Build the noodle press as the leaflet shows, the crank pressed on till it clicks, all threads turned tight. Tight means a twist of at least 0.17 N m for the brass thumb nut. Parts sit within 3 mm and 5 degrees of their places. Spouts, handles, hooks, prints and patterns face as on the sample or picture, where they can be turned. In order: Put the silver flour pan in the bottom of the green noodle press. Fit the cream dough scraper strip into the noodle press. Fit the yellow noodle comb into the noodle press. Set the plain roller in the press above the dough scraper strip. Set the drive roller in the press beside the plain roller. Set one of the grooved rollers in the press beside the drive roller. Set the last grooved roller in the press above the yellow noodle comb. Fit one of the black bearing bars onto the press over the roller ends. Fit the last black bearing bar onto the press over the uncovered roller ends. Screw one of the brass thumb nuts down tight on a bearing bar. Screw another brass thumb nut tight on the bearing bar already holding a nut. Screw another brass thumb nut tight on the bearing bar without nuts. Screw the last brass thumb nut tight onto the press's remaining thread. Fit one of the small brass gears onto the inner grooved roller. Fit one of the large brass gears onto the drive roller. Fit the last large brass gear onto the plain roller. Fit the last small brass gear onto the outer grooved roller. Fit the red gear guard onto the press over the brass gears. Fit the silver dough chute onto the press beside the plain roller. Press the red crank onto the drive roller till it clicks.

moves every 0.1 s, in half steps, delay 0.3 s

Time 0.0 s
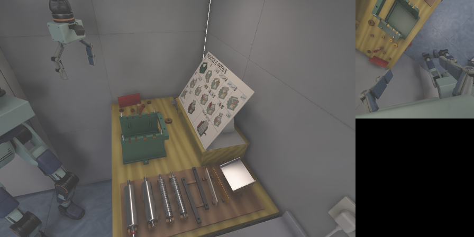C538 R406584426500600500464500407138e325496399

hold
R501500494
R505500485
R511500467
R515500448
R520500436
R519500434
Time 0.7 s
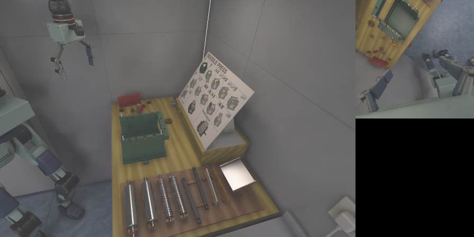C538 R407584423500600500464500407138e325496399

R517500446
R510500463
R506500481
hold
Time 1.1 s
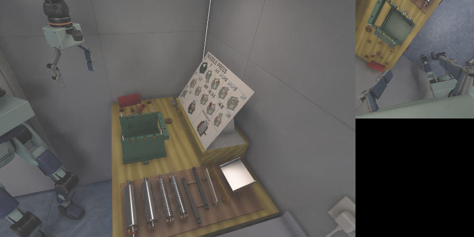C538 R411584410500600500464500407138e326496397

hold
R500500500
hold
B501500504
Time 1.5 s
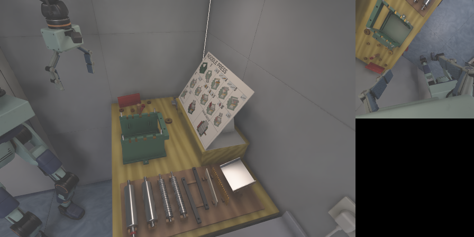C538 R412584407500600500464500407138e327496397

B503501513
B505502526
B508503539
B510504550
R500500500 B512504559
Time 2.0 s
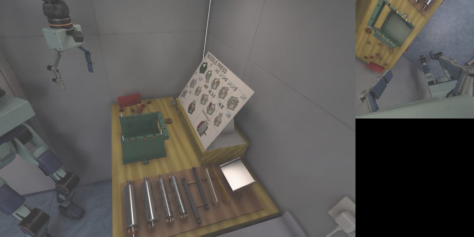C538 R412584411500600500467500405138e328496398

B514505567
B515505573
B515506575
B515506574
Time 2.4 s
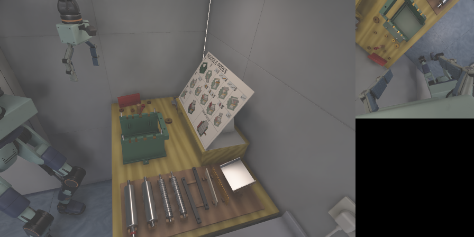C538 R413584430500600500484500401138e333496402

B515506573
B514505568
B512505562
B510504553
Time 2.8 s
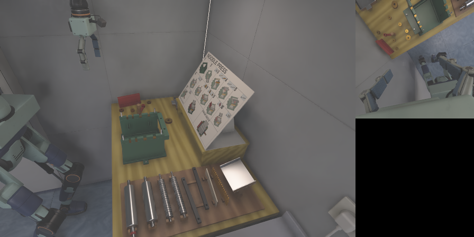C538 R410584455500600499507499400138e338496409

B509503542
B506502530
B503501517
B504500506
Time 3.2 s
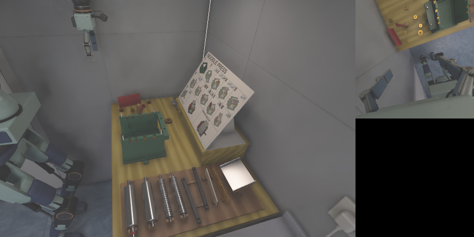C538 R405584470500600499522499402138e340496414

B514499500
B529499499
B543499500
B551499501
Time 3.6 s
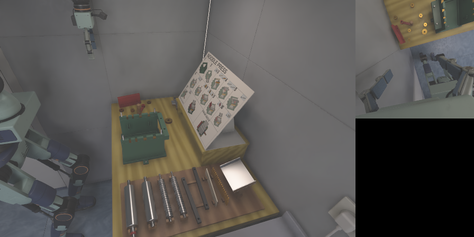C538 R403583475500600499526499404138e341496416

B551499501
B543499500
B529499500
hold
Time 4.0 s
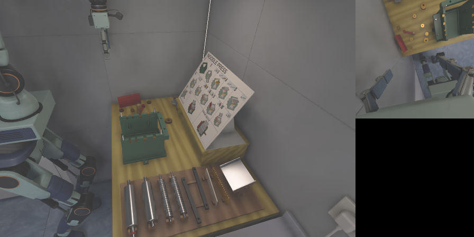C538 R424584480500600500526500404138e362496421

hold
hold
hold
hold
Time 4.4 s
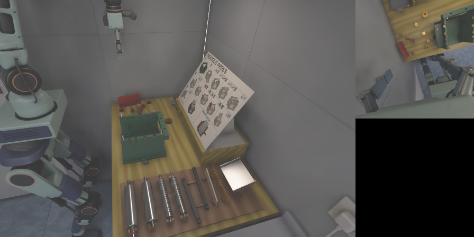C538 R432584482500600500526500404138e370496423

hold
hold
R508510502
R519522507
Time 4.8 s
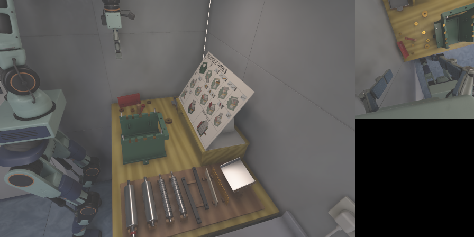C538 R431584482500600500526500404138e369496423

R536540514500502500500
R549556520500502500460
R559568521500502500460
R565574525500502500460
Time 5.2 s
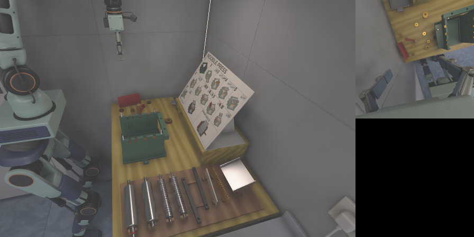C538 R435588484500600500526500403138e373497427

R566578526501502498460
R566578526501502498460
R566576526503502499460
R568576527503502499464
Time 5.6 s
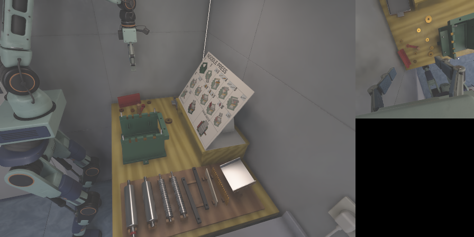C538 R449604489499600499525499403107e386503438

R568576527501504498500
R565578527
R565576527501502498500
R566576526
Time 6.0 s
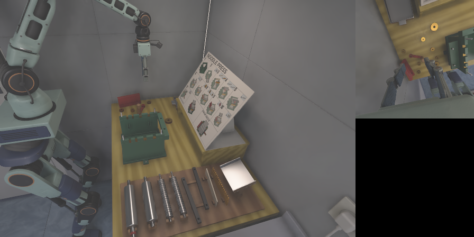C538 R464621494499600499523499403056e400514448

R566576526501502498500
R566576526
R566576526502504497500
R565574527
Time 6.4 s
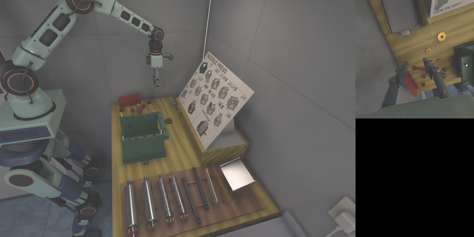C538 R478637500499600499521499402056e413530456

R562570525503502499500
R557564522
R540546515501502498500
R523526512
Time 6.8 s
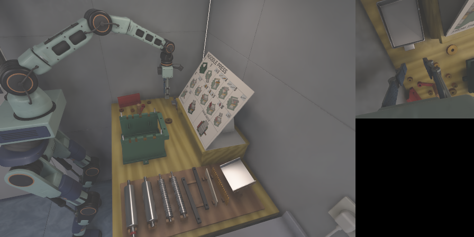C538 R492653505499600499519499402056e425551461

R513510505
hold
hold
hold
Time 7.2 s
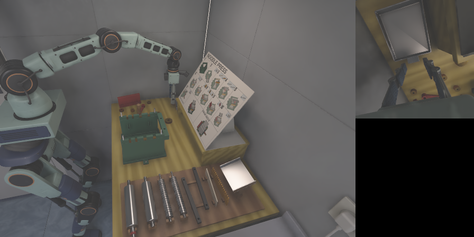C538 R498661508499600499519499402056e429564462

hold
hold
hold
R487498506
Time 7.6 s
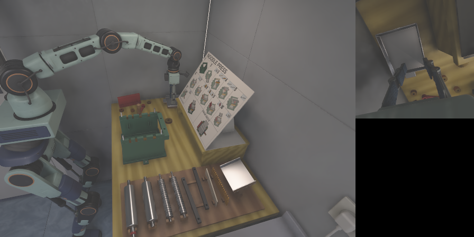C538 R498660508500600500519500402056e429564462

R471498510
R450498517
R438496521
R446496521
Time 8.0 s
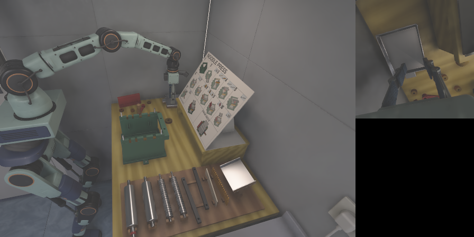C538 R495660509500600500519500402056e427561463

R464498513
R484500504
R495500501
hold
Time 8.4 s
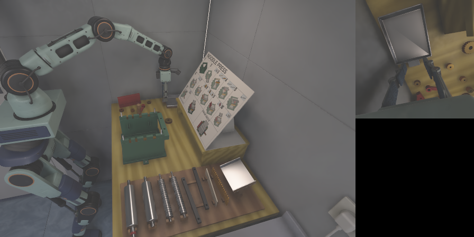C538 R484660513500600500519500402056e421552465

hold
hold
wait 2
R500510500
R500522500
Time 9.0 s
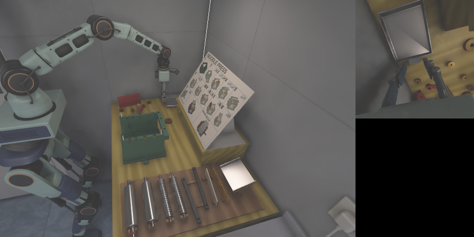C538 R484660513500600500519500402056e421552466

R500530500
R500532500
R500528500
R500522500
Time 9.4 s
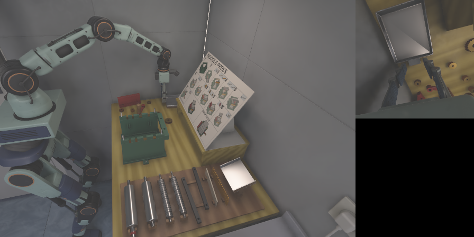C538 R484664513500600500519500402056e422554466

R500512500
hold
hold
R500500500501500498470
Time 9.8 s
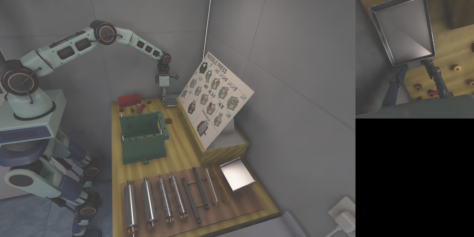C538 R484669513500600500519500402056e423557467

hold
hold
hold
R500500500
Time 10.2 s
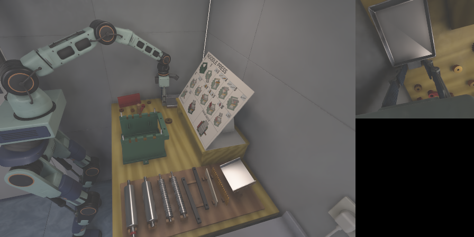C538 R484669513500600500519500402044e422556467

hold
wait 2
R496488495
R493476489
R489462484
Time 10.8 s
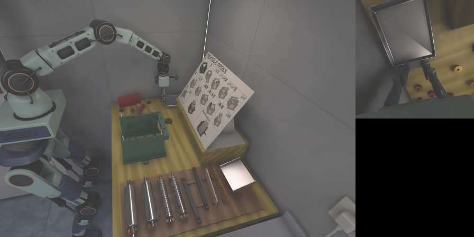C538 R484668513500600500519500402039e422556467

R482454480
R468446476
R456442472497498501500
R445434467
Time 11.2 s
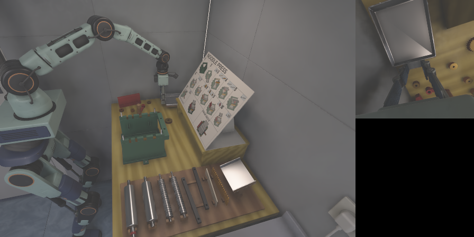C538 R482664511500600500519500402039e421551465

R437428460
R434422458500498500500
R433420460
R433422460499498502500
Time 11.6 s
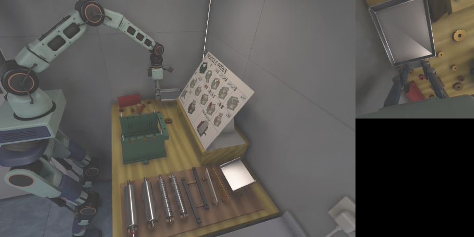C538 R473652505500600500519500402039e414535461

R435424461
R438428463499498502500
R443436466
R459452475497498501500
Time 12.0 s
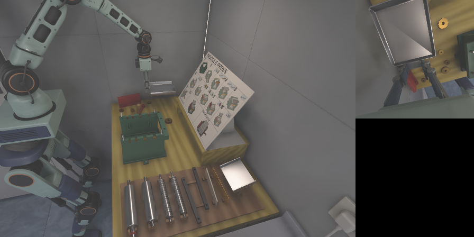C538 R457633495501600501521500402039e397513448

R476470486
R490488494
R498496499
hold
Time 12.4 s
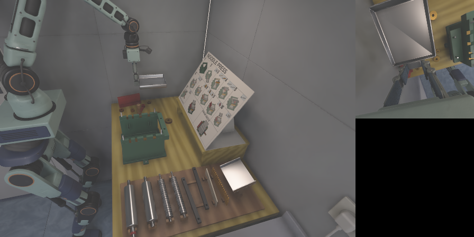C538 R446621488501600500522500402039e388505441

hold
hold
B499498500
B500495500
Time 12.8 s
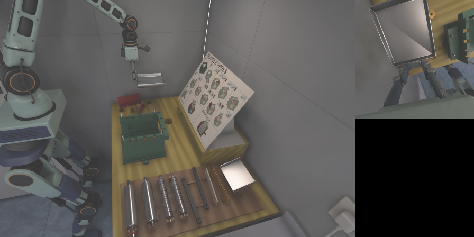C538 R446620488500600499522499402039e388505441

B500491500
B500488500
B500484500
B500481500
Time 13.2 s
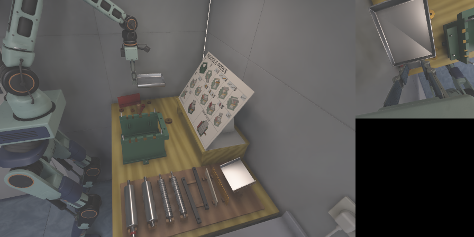C538 R446620486500600499522499402039e388505439

B500478500
B500475500
R500498500501500498500 B500473500
B501470501
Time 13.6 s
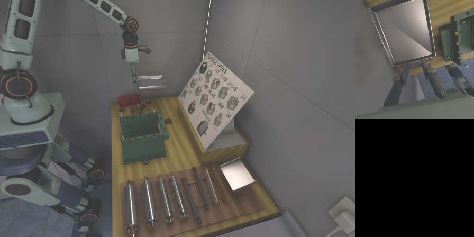C538 R448620478500600499522499402039e390505431

B501468501
B500466500
B500465500
B500463500
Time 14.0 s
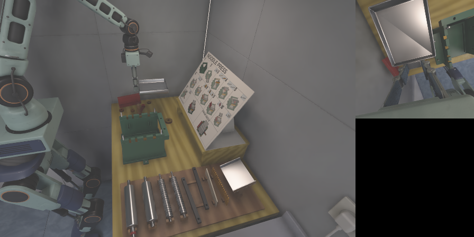C538 R452620466500600500522500402039e394505418

B500462500
B500462500
B501461501
B501461501
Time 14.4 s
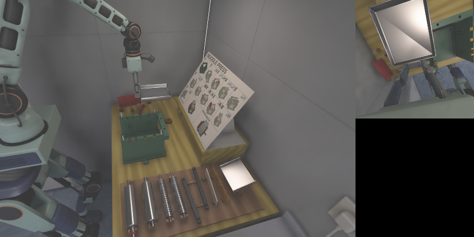C538 R456620451500600500522500402039e398505403

B500461500
B500462500
B500464500
R500500500 B500465500
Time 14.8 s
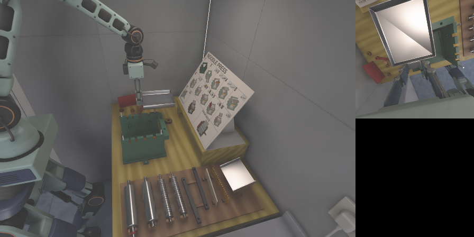C538 R461620434500600500522500402039e403505387

B500466500
B501468500
B501471500
B500474501
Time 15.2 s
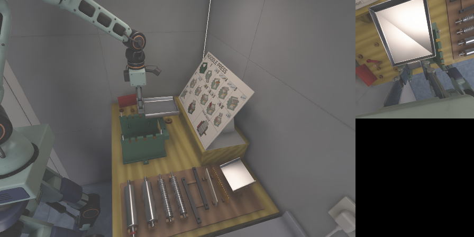C538 R465620419500600500522500402039e407505372

B500476501
B500479500
B500482500
B500485500
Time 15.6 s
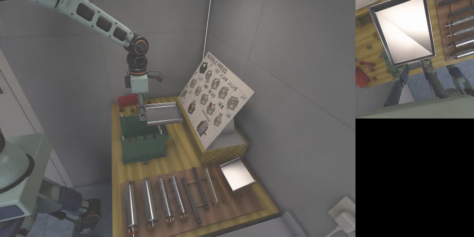C538 R468620408500600500522500402039e411505361

B500489500
B500493500
B500496500
hold
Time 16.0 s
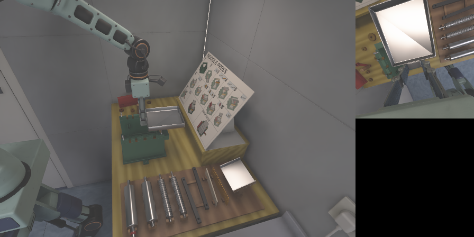C538 R471620402500600500522500402039e413505354

hold
hold
hold
Re507500492
